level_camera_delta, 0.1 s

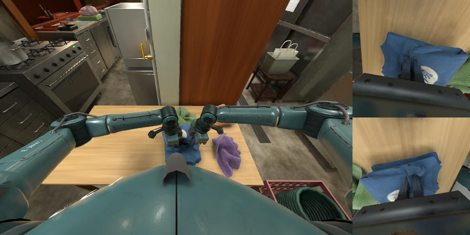R 83 537 303, -22 98 -2, 12 1 -99, 10. L -12 535 294, 7 100 0, -12 1 99, 6. Base. Head 0 49. Camera 1408, 0 75 66, 100 0 0

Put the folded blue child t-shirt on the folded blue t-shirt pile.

R501500499500499500496 L500503500500500500499 B500500500 E500500
